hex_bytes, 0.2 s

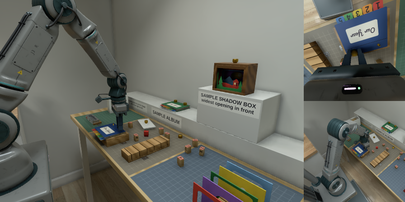R -159 344 803, -1 100 1, -41 -1 91, 20. Base. Camera 408, 0 26 96, 100 2 0

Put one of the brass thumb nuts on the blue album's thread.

7F37F88028107E3D67FF9800800800
